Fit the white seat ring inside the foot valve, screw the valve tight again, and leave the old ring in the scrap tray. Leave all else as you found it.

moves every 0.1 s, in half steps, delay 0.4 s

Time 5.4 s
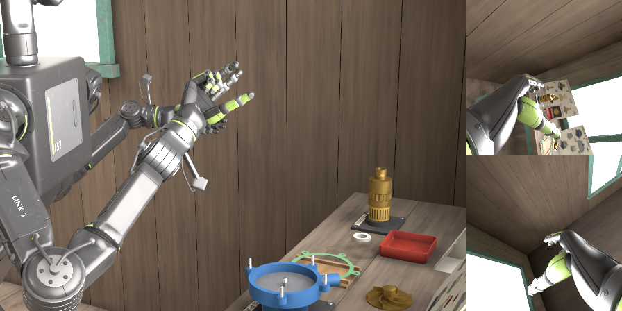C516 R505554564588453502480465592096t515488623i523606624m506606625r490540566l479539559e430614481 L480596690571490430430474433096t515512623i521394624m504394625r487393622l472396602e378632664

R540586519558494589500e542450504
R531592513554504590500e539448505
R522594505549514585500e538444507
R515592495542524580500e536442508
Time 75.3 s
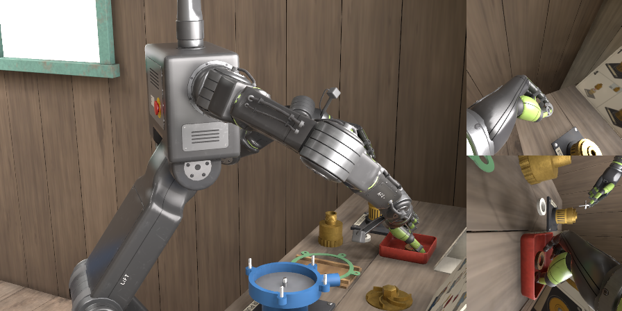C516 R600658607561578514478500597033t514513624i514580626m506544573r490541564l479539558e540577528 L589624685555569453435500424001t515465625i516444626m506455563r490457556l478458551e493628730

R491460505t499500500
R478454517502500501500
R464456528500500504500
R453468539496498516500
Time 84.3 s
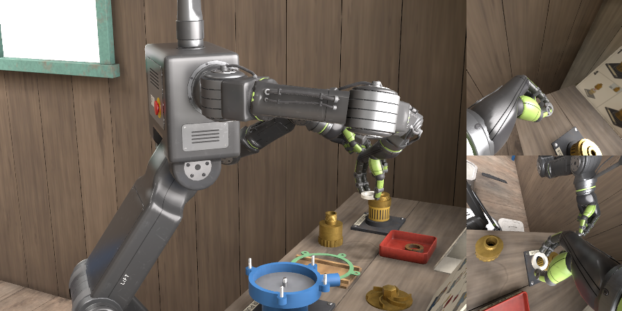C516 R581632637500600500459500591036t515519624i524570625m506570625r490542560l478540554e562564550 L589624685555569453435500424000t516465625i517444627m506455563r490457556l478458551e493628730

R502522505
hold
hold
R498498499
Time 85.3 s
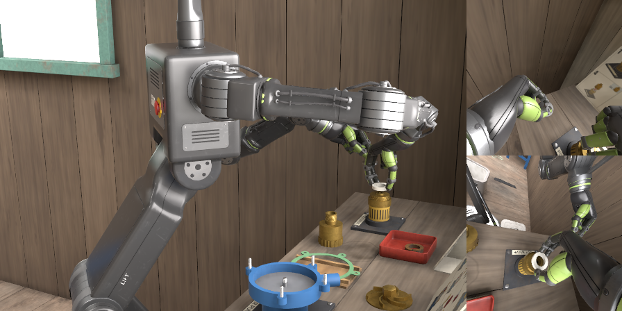C516 R590633649500600500448500585036t515519624i524571625m506570625r490542560l478540554e569567567 L589624685555569453435500424000t516465625i517444627m506455563r490457556l478458551e493628730

R498498499
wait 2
R496502500
R495506502
R497508503
R497508503
R497506501e503498508
R497506501
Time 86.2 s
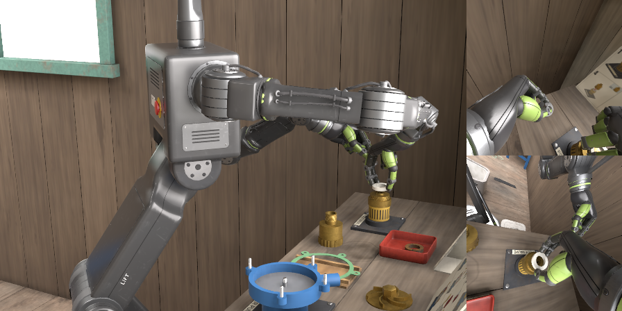C516 R590634649500600500448500585036t515519624i524571625m506570625r490542560l478540554e569567567 L589624685555569453435500424000t516465625i517444627m506455563r490457556l478458551e493628730

R497506501
R498508499
R498508499
R498508499
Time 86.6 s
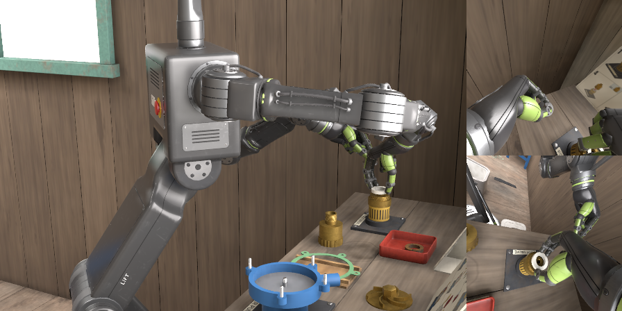C516 R589636649500600500448500585036t515519624i524571625m506570625r490542560l478540554e569568567 L589624685555569453435500424000t516465625i517444627m506455563r490457556l478458551e493628730

R498498499
hold
hold
hold
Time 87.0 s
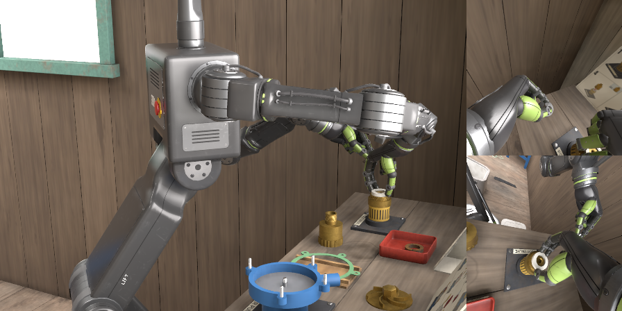C516 R589638649500600500448500585036t515519624i524571625m506570625r490542560l478540554e569569568 L589624685555569453435500424000t516465625i517444627m506455563r490457556l478458551e493628730

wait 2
Rt502506500m500498500r500500499l500500499
Rt501503500i499498500m500499500
Rt500499500i500501500m500500499r500500501l500500501
Rt500498500i500502500m500502500r500500501l500500501
Rt500496500i500504500m500504500
R497498501t500489500i500514500m500514500r500500502l501500501
Rt500488500i500515500m500516500l501499503
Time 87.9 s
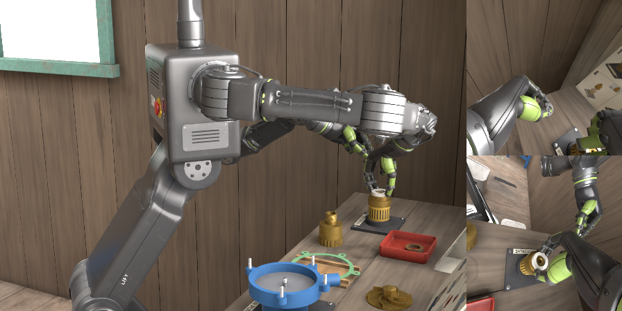C516 R589637649500600500448500585038t515519624i524571626m506571625r490542559l478540554e569569568 L589624685555569453435500424000t516465625i517444627m506455563r490457556l478458551e493628730

R497496501t500492500m500512500r500500503
Rl501499503
Rt500499500m500501500r500500502l500500502
Rr500500502l500500502
hold
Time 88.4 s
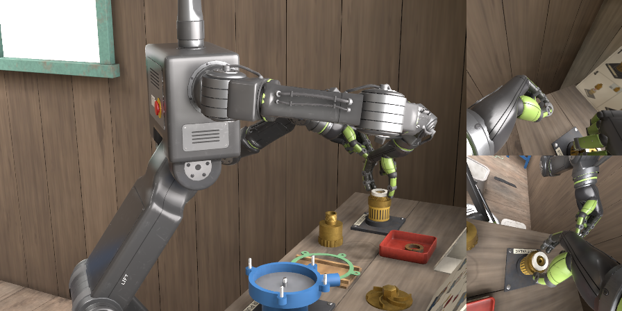C516 R589638649500600500448500585059t515509624i524583626m506583625r490541561l478540556e569569568 L589624685555569453435500424000t516465625i517444627m506455563r490457556l478458551e493628730

Rr500499501
R496486498r500499501
R493472497
R476472484500496500500 L496496488
R451486462500492500500 L498494469500502500500
R429500447500486500500e477492441 L497492445500506500500
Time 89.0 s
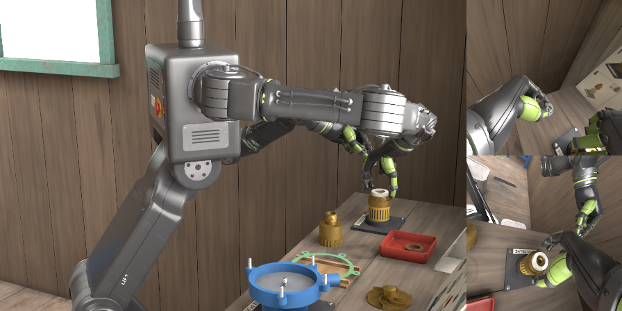C516 R589637649500600500448500585067t515506624i524588625m506588625r490541565l478539559e569569568 L589624685555569453435500424000t516465625i517444627m506455563r490457556l478458551e493628730

R418508436498482499500e472494436 L497492423502510501500
R415510434498480499500e470496438 L498490410502514501500
R411506433500478500500e465500438 L499486404500514500500e540500450
R414502436500478500500e464498442 L497484408500514500500
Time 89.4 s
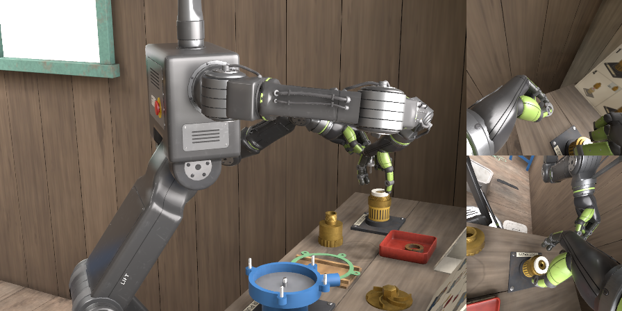C516 R584633646500600500446500584067t515506624i524588625m506588625r490540566l478539559e567567562 L589624682555569453435500424000t516465625i517444627m506455563r490457556l478458551e494628728

R419500440499482502500 L499484415500514500500t504483494i502518493
R435510453499486502500 L498502436502510501500
R460516472 L498514464500504500500e500498480
R481518488 L496522488
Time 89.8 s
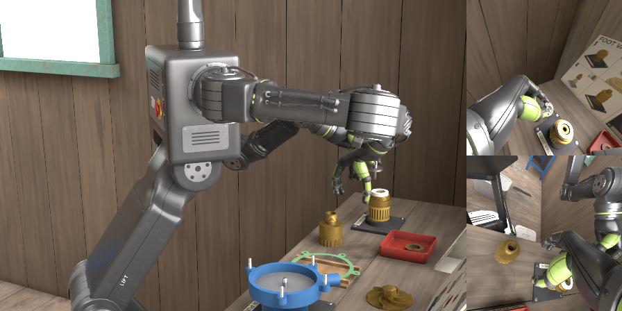C516 R567635631501600500434501575067t515506624i524588625m506588625r490540566l478539559e561566548 L589622664550569449429500430000t516465625i517444627m506455563r490457556l478458551e501629719

R492508499
Lt500483494
L497496501
hold
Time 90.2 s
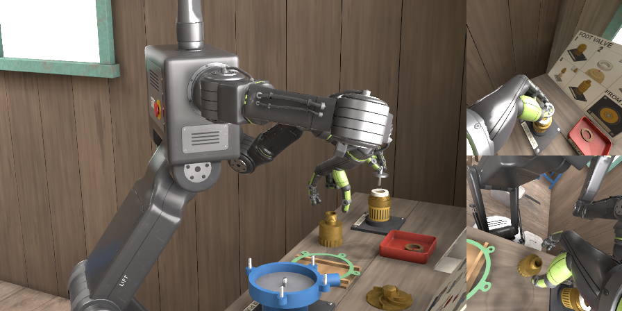C516 R553637621501600500427500568067t515506624i524588625m506588625r490540566l478539559e554566539 L589622649546570446424500435000t518465625i516444626m506455563r490457556l478458551e505629711

hold
L497498501501500498500
L497498501504500495500t499483494
L497500501509500493500
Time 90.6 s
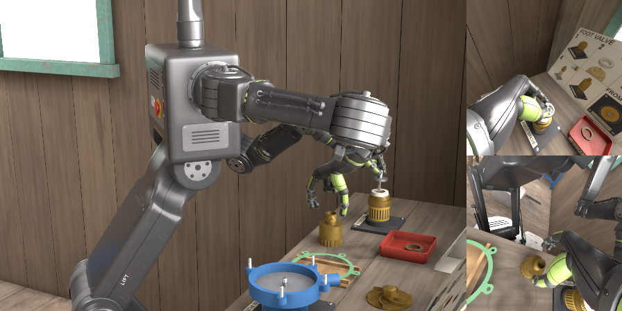C516 R553638621500600500427500568067t515506624i524588625m506588625r490540566l478539559e554566539 L589624649546570445424500435000t518465625i516444626m506455563r490457556l478458551e504629711

L497500501512500492500
L497500501510500491500
L497504501
L497506503
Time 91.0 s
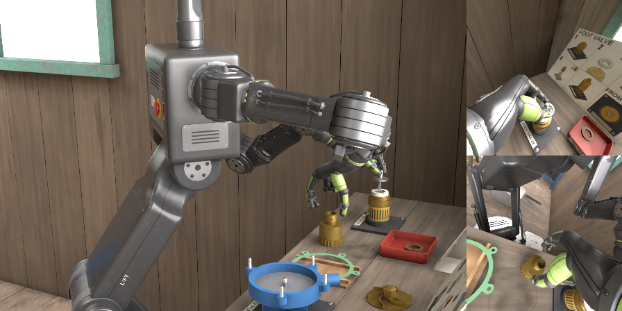C516 R553638621500600500427500568067t515506624i524588625m506588625r490540566l478539559e554566539 L589624649547570446424502435000t518465625i516444626m506455563r490457556l478458551e504629711

L497508503
L497508501
L497508501
L497508501t498483494
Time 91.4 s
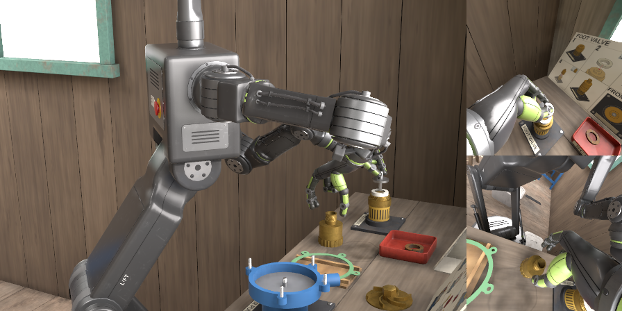C516 R553638621500600500427500568067t515506624i524588625m506588625r490540566l478539559e554566539 L589625649551571451424510436001t517465625i516444626m506455563r490457556l478458551e503629711

L497508501
L497508501
L498508504
L498508504
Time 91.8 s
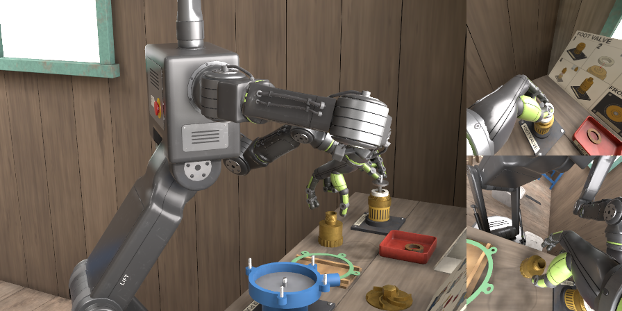C516 R553638621500600500427500568067t515506624i524588625m506588625r490540566l478539559e554566539 L589627649551571451424510436001t517465625i516444626m506455563r490457556l478458551e502630711

L497508501
L497508501
L497508501
L497506503
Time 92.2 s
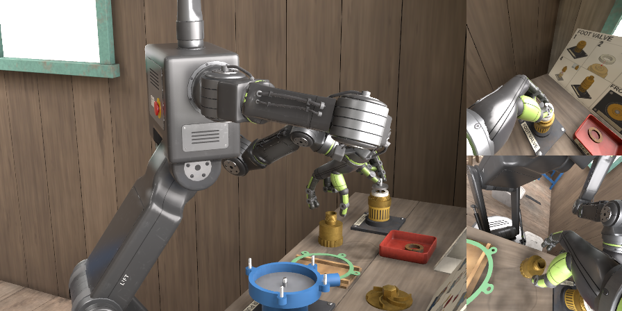C516 R553638621500600500427500568067t515506624i524588625m506588625r490540566l478539559e554566539 L589629649551571451424510436001t516465625i516444626m506455563r490457556l478458551e501631711

L497504501
L497498501
hold
hold
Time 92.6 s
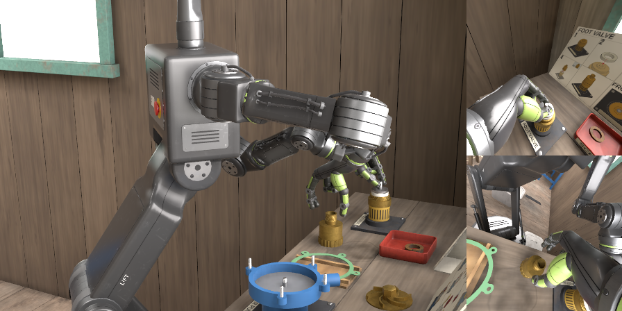C516 R553638621500600500427500568067t515506624i524588625m506588625r490540566l478539559e554566539 L589632649551571451424510436000t516465625i516444626m506455563r490457556l478458551e500631712

hold
hold
hold
R507496505 Lt499486495i503516494
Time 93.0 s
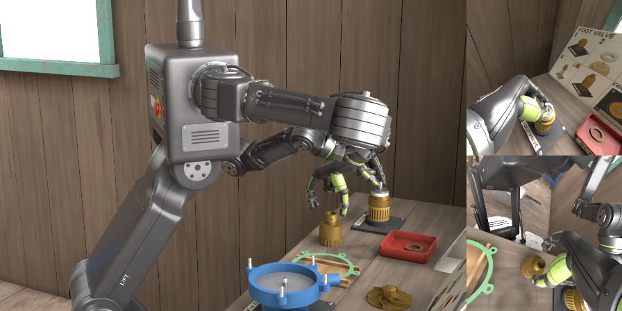C516 R553638621500600500427500568067t515506624i524588625m506588625r490540566l478539559e554566539 L589632649551571451424510436000t516465625i516444627m506455563r490457556l478458551e500631712

R513496510500498500500 Lt499494498i501507498
R510496508 Lt500501500i500499500
L497494503t500503500i500497500
L493484506t500504500i500495500
L488474512501500498500t499513499i499486498m500502503r500502503l501502502
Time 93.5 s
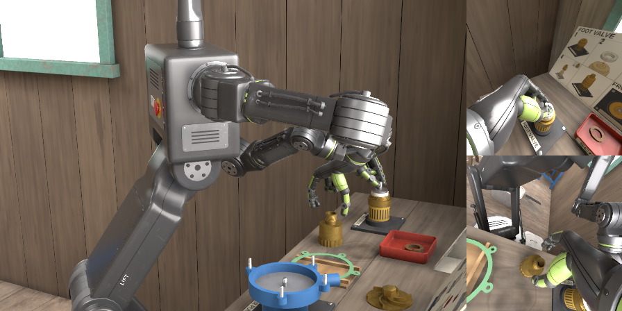C516 R554638621500600500427500568067t515506624i524588625m506588625r490540566l478539559e554566539 L589632649551571451424510436000t516465625i516444627m506455563r490457556l478458551e500631711

L482466523t499521499i499476498m500501503r500503504l500501503
L479466535500498500500t499516500i499482499m500501507r500502506l501502505
L480478559497494501500i500491500m500500506l500500504
L479492582495490502500t500501500m500500506l500501502e470498552
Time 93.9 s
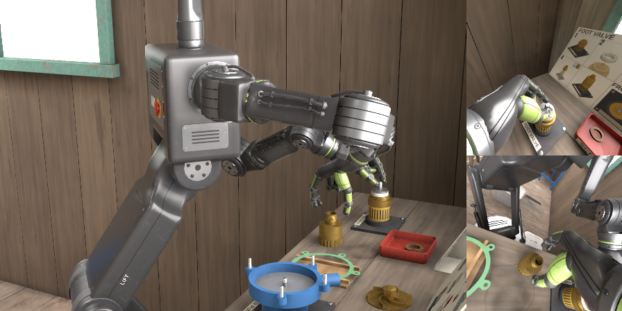C516 R555638622500600500426500567067t515506624i524588625m506588625r490540566l478539559e555566540 L588630650551571451424510436006t516469625i516440627m506455563r490457556l478458551e500631712

L477498597494486504500m500500504r500500502l500500502e462496560
L476498598494484504500m500500503r500500502e459496557
L475496596494484504500r500500502e456494553
L476494594495486502500r500500502l500500501e456490553
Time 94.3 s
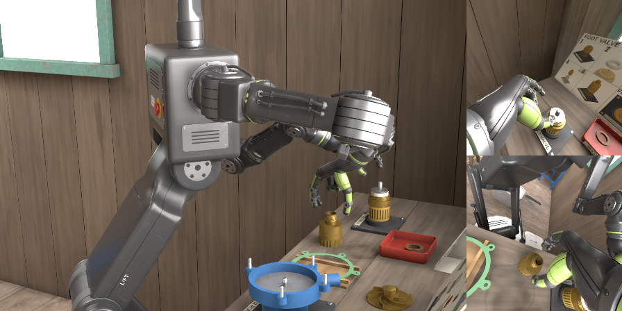C516 R555638622500600500426500567067t515506624i524588625m506588625r490540566l478539559e555566540 L584625660552570452426509433033t515486625i515420625m506456571r490459562l478460556e498631716

L478492588495486502500r500500502e458488550
L480494580495488502500l501500501e462486545
L485494563497492501500
L489496543
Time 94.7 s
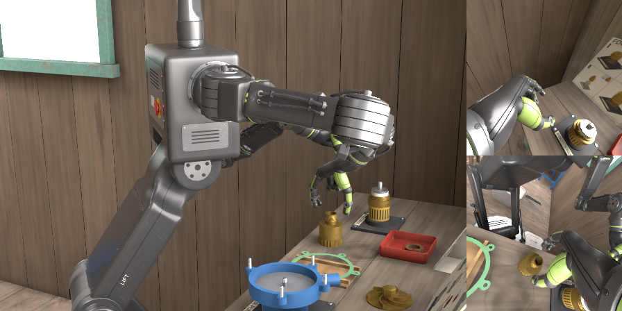C516 R555638622500600500426500567067t515506624i524588625m506588625r490540566l478539559e555566540 L580625681555570455434504425032t515486624i515420625m506457574r490460564l478460558e489630729

L493498521500498500500l500501501
L498498506
hold
hold
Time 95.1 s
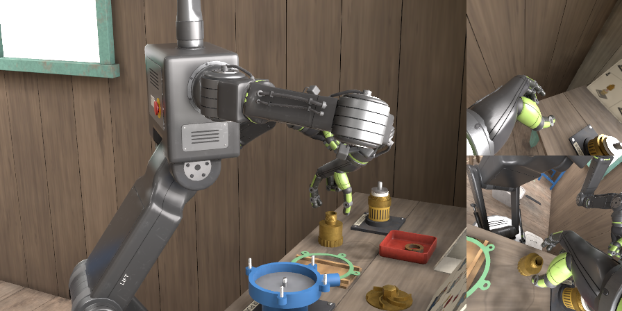C516 R555638622500600500426500567067t515506624i524588625m506588625r490540566l478539559e555566540 L577624696558569457439501421032t515486624i515420625m506456574r490460566l479460559e481627739

hold
L497498501
R498508499
R500524500
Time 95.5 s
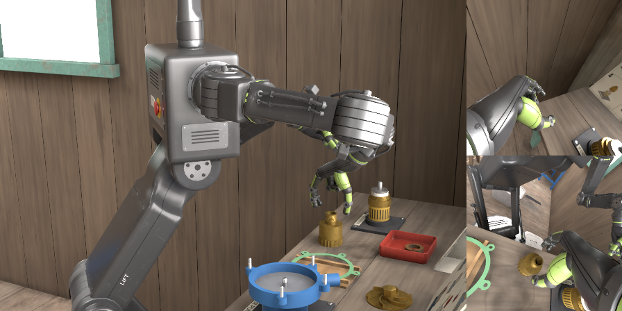C516 R555638622500600500426500567067t515506624i524588625m506588625r490540566l478539559e555566540 L576624698558569457440501420032t515486624i515420625m506456574r490460566l478461560e479627740

R500536500
R500542500
R498540499
R498536499
R497524501
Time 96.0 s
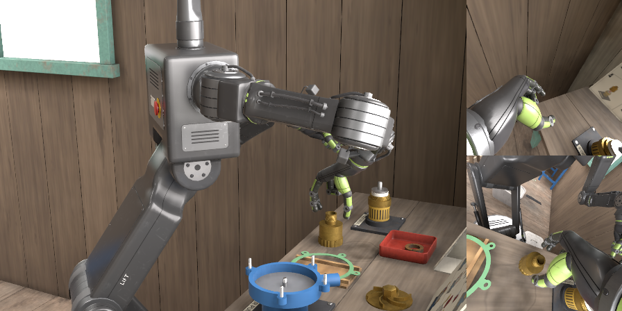C516 R555641622500600500426500567067t515506624i524588625m506588625r490540566l478539559e555568540 L576624698558569457440501420032t515486624i515420625m506456574r490460566l478461560e479627740

R497510501
hold
hold
Rt500506500i500494500m500494500
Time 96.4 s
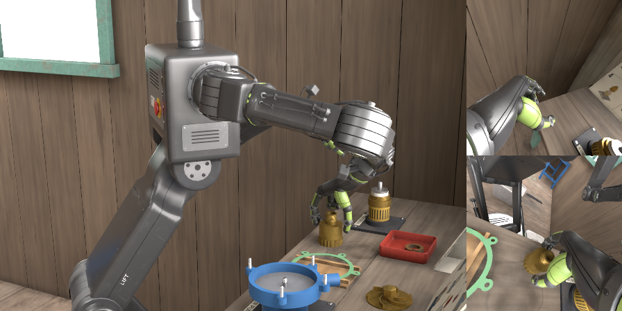C516 R555650622500600500426500567067t515506624i524588625m506588625r490540566l478539559e556572542 L576624698558569457440501420032t515486624i515420625m506456574r490460566l478461560e479627740

Rt500512500i500488500m500488500
Rt500512500
Ri499497500m500497500
Rt501518497i499493499m500493498r500500498l501500498
Rt502531493i498486498m500487496r500500497
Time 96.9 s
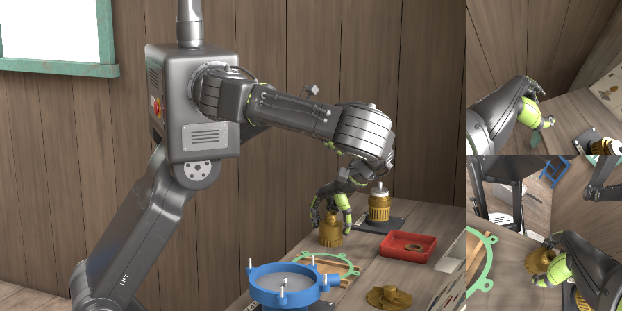C516 R555651622500600500426500567061t515508624i524585625m506585625r490540566l478539559e556572542 L576624698558569457440501420032t515486624i515420625m506456574r490460566l478461560e479627740

Rt503533491i498484497m500485495l501500497
Rt503535490i498480496m500481495r500500497
Rt503534490m500482495r500500497l501500497
Rt502531492i498482497m500483496
R498494499t502528493i498484497m500485496r500500497l500500498
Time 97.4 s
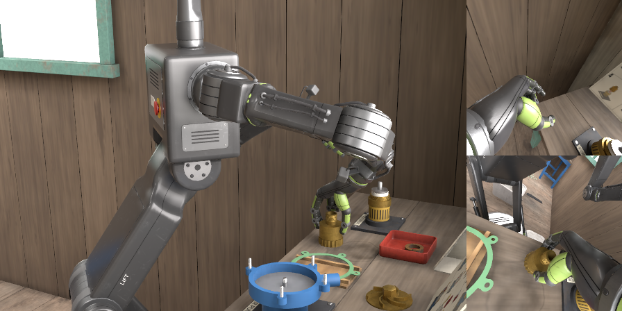C516 R555651622500600500426500567049t515516624i524580626m506579625r490540564l479539558e556572542 L576624698558569457440501420032t515486624i515420625m506456574r490460566l478461560e479627740

R498482499t501524495i498486498m500487497l500500498
R499464502t501521496i499488499m500489498r500501497l500500498e501480498
R498444504t501518497i499490499m500490498l500501498
R505430509500496500500t501517497m500491498
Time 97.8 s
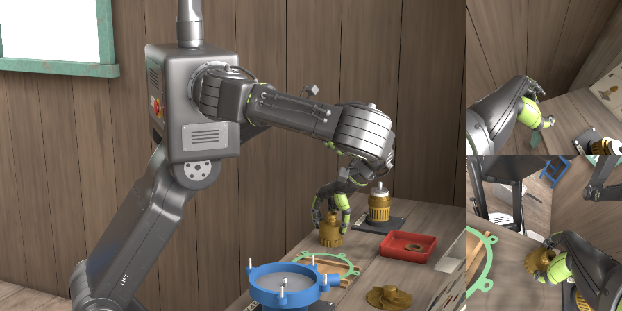C516 R555651622500600500426500567048t515516624i524579625m506579625r490540560l479539555e556572542 L576624698558569457440501420032t515486624i515420625m506456574r490460566l478461560e479627740

R527424524498488499500t501516497r500501499l500501499
R550428542498478499500t501518497l500501499
R566436556500470500500t501521496i498488498m500489497r499501499l500501499e551476580
R572444560500468500500t501524495i498487498m500488497r499501499l500501499e550478592
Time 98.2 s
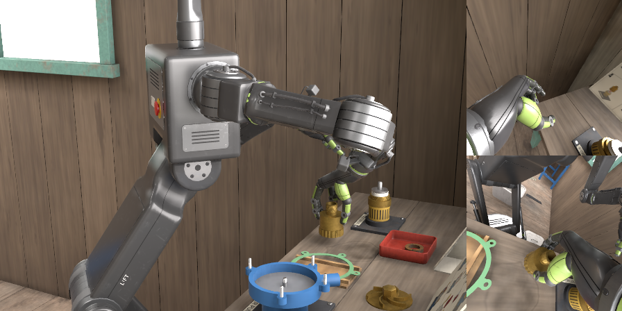C516 R555643622500600500426500567049t515515625i524579626m506579625r490541557l479540552e556569541 L576624698558569457440501420032t515486624i515420625m506456574r490460566l478461560e479627740

R570442560498468499500e544480596
R566440556498468499500m500488497r500501499e536478600
R569446557499468497500e531478608
R572464556499472497500e523494611
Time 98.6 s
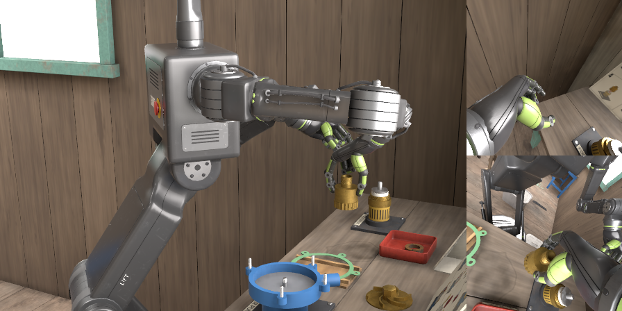C516 R567629631500600500415500553049t515515624i524579626m506579625r490542556l478541551e562564551 L576624698558569457440501420032t515486624i515420625m506456574r490460566l478461560e479627740

R557492545501482498500e514508590
R534524527500492500500e506518559
R516532509e504518532
R504528500499500497500e502514512
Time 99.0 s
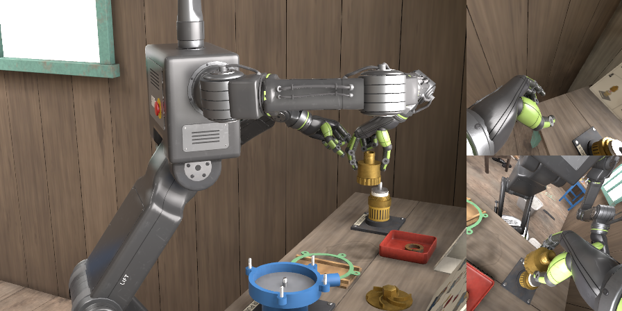C516 R583618644500600499405500532049t515515624i524579626m506579625r490543556l478541551e571560573 L576624698558569457440501420032t515486624i515420625m506456574r490460566l478461560e479627740

R499520497e500508504
R497516497
R498508499
R498502499
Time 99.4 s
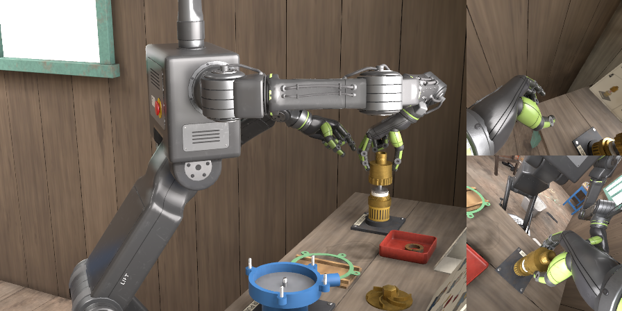C516 R590622649499600499403499526049t515515624i524579626m506579625r490543556l478541551e573562587 L576624698558569457440501420032t515486624i515420625m506456574r490460566l478461560e479627740

hold
hold
hold
hold
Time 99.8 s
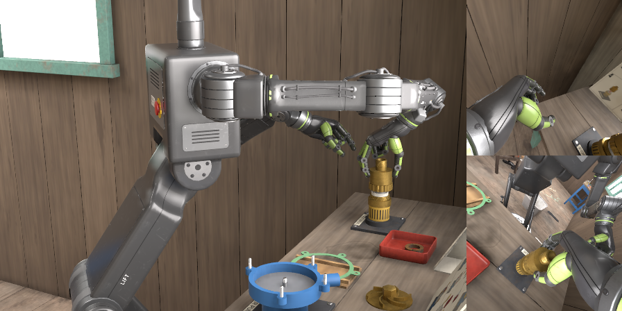C516 R590626649500600499403500526049t515515624i524579626m506579625r490543556l478541551e573564587 L576624698558569457440501420032t515486624i515420625m506456574r490460566l478461560e479627740

R498502499502498501500
R497510501
R497514501
R498514499
R496514498
R496512498
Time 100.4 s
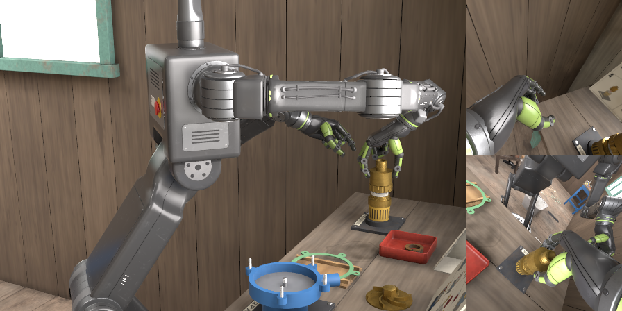C516 R590627649500600500403500525049t515515624i524579626m506579625r490543556l478541551e573565587 L576624698558569457440501420032t515486624i515420625m506456574r490460566l478461560e479627740

R498506499
hold
hold
R498502499500516500500
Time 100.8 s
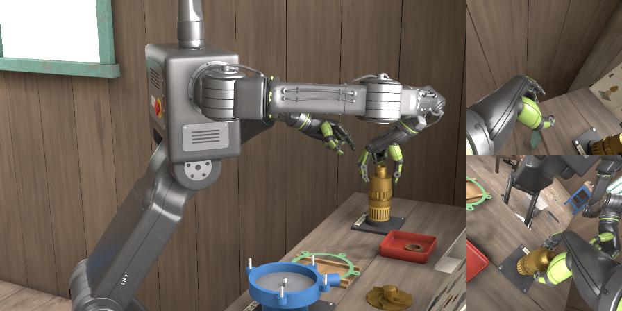C516 R589631649500600500403500525049t515515624i524579625m506578625r490543556l478541551e573567588 L576624698558569457440501420032t515486624i515420625m506456574r490460566l478461560e479627740

R498502499500534500500
R501502498502552501500e498498454
R501502498502570501500
R501502498500588500500
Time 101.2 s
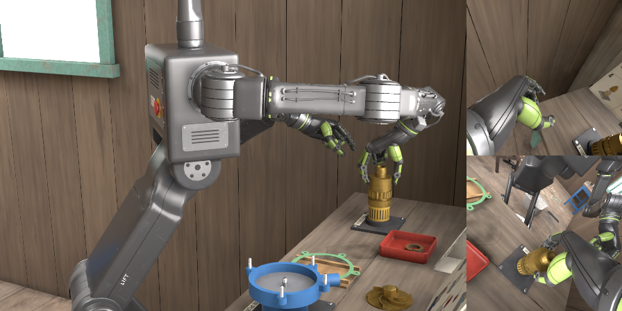C516 R589631649500600500404500526048t515515624i524579625m506578625r490543556l478541551e573567588 L576624698558569457440501420032t515486624i515420625m506456574r490460566l478461560e479627740

R502502496500598500500e482486414
R502502496502600501500
R502500496504598502500e478466434
R502500496504584502500
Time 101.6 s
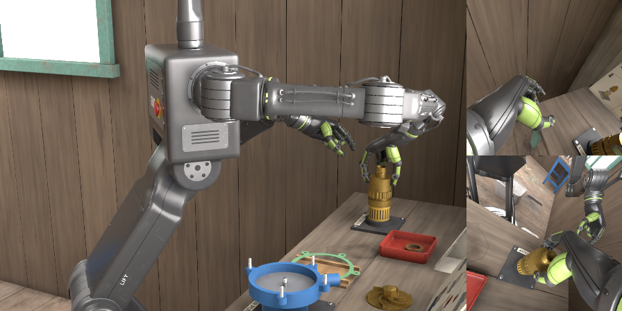C516 R590631649500600500423500564048t515515624i524579625m506578625r490543556l478541551e572567578 L576624698558569457440501420032t515486624i515420625m506456574r490460566l478461560e479627740

R501500498502564501500e490448483
R501500498500554500500
R499500497500552500500e495436511
R497500497502550501500e495448511
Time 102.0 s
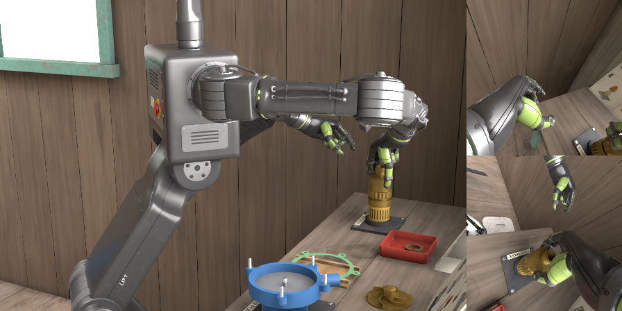C516 R590631649500600500484500599048t515515624i524579625m506579625r490543556l478541551e567562561 L576624698558569457440501420032t515486624i515420625m506456574r490460566l478461560e479627740

R496502498501546503500e498478506
R496502498501546503500i499488498e500518494
R497502497502546501500t503523495e501546483
R497502497500550500500e503556488
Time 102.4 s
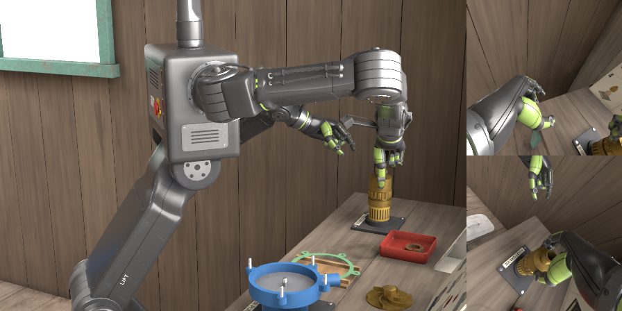C516 R590631649500600499524500597048t515515624i524579625m506579625r490543556l478541551e566550560 L576624698558569457440501420032t515486624i515420625m506456574r490460566l478461560e479627740

R497502497499566502500
R497502497499584502500
R496502498499596502500
R496502498499602502500e526522574
